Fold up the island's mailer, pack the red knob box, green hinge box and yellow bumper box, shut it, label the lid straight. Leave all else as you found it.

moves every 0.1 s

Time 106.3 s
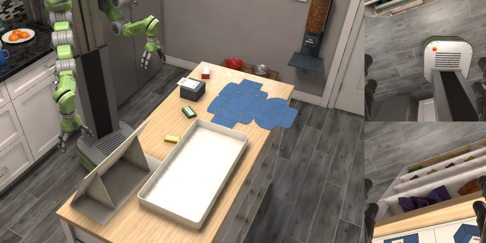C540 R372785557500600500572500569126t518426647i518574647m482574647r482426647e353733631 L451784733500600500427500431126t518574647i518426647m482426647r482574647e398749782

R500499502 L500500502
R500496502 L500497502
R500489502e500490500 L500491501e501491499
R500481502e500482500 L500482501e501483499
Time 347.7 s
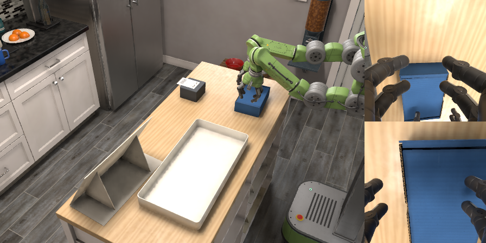C540 R592787679500600500591500459100t518441647i518556647m482557647r482441646e668728660 L578766617493599516409487540040t519528646i518472646m482472646r482528647e646736576

R527462516500495501500t500510500i500489500m500489500r500513500
R533468521500489501500t500507500i500489500m500489500r500512500
R537476526500481502500t500505500i500488500m500488500r500512500
R539481530500476503500t500505500i500488500m500488500r500512500
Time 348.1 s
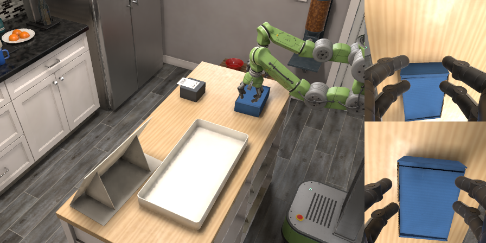C540 R604773687496600500596504473076t518452647i518543647m482543647r482457647e678727662 L579765617493598516409487540040t519528646i518472646m482472646r482528647e646736576

R540484531500473503500t500507500i500490500m500490500r500510500
R541484532500472503500t500508500i500495500m500495500r500505500
R541484531500472502500t500509500i500496500m500496500r500503500
R538485529501474502500t500502500i500496500m500496500r500504500
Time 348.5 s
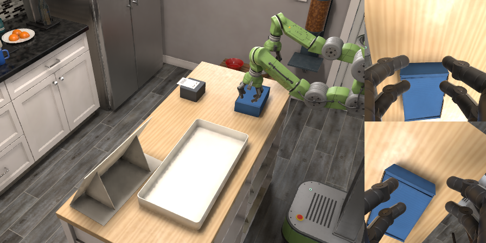C540 R620767700491600498599509512058t518461647i518535647m482535647r482465647e691725665 L579765617493599516409487540040t519528646i518472646m482472646r482528647e646736576

R525490518501483501500t500509499i500483497m500483497r500517497
Rt500504500i500499500m500499500r500501500
R502500500t500509499i500492498m500492498r500508498
Rt500501500i500508501m500508501r500492501
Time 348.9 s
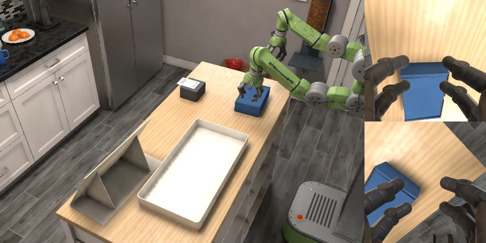C540 R626764705490599497596510526044t518468646i518527646m482527646r482473646e695724666 L579765617493599516409487540040t519528646i518472646m482472646r482528647e646736576

R501499500500500500500t500499500r500494501
B500496502
R502499499 B499489507
B499481512
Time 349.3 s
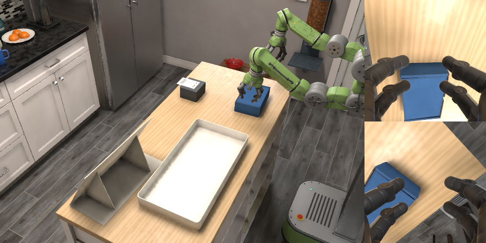C540 R626764705491600497596510527050t518467646i518532646m482532647r482467647e695724668 L579766617493598516409487540040t519528646i518472646m482472646r482528647e647736577

B499473516
B499466520
B499458525
B499452528
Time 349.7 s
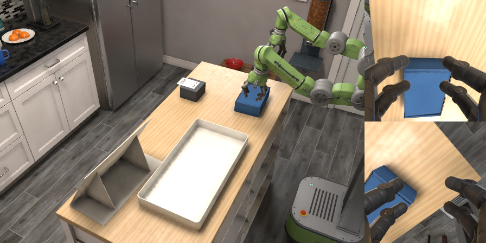C540 R627764711491600497594510532050t518467646i518533646m482533647r482467647e698724678 L585765621492598515407487534040t519528646i518472646m482472646r482528647e655736584

B498447531
B498443534
B499439537
B499436538
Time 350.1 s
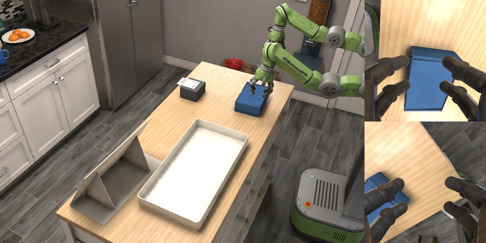C540 R628764721491600496591510541050t518467646i518533646m482533647r482467647e702724695 L595765628490598514404487525040t519528646i518472646m482472646r482528647e668736598

B499434540
B499434540
R501500501 B499434539
B498435538
